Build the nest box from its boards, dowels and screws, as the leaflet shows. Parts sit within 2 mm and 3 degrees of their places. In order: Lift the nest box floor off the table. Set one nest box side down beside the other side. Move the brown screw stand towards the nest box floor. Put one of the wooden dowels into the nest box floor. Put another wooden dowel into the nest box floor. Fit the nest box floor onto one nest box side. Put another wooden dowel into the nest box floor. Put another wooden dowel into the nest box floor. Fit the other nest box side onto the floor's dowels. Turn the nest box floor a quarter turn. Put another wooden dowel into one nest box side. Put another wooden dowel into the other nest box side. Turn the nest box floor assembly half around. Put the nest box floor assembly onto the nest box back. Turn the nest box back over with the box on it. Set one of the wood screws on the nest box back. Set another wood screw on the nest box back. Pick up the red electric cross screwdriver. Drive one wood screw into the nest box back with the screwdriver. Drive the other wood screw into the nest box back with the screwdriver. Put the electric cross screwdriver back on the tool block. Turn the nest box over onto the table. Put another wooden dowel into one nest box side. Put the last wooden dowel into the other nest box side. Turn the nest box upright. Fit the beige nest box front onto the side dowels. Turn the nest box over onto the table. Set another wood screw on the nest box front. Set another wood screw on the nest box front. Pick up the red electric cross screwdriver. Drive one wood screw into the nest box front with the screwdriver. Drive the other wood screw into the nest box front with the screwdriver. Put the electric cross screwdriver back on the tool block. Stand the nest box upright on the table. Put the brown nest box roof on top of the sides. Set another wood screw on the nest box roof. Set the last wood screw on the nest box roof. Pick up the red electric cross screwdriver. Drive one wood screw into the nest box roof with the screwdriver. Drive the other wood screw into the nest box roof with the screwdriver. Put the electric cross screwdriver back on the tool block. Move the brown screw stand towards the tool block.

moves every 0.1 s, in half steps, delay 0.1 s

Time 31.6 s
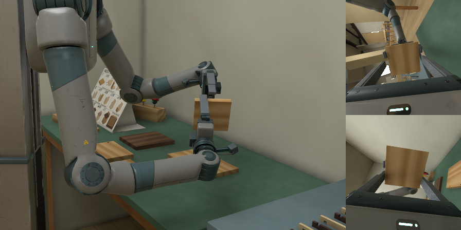C514 R529580591501465594500594535119e451597493 L537578594499536407502593536128e463580688

R500490492499506494500 L406504582540516469500
R506478482497516484500 L380526588546520467500
R516468462492530473500 L365544595546522467500
R527464435489542461500 L362554598545524472500e398446594
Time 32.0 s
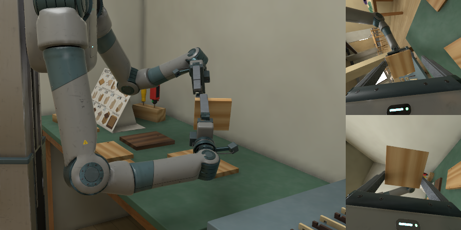C514 R530578590504466594506594533119e449597491 L523579609500556417520581555128e452571706

R538470405484552454500 L362560600543526474500e391440590
R547480381481556451500 L364566600542526476500e388434584
R552490366477556450500 L373574602542528478500e387424582
R556498356474556448500 L383584608541528481500e389416574
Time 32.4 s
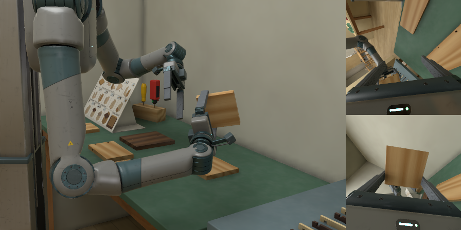C514 R537574575523472593536591518119e439596485 L501589625500574433540562568128e433560721

R554502363473550453500 L402582604537526484500e405418560
R546508383475542461500 L423574589530522487500e427422551
R538508402477534470500 L442564572525518490500e470394560
R532510415478530474500 L450558562521514491500e507362568
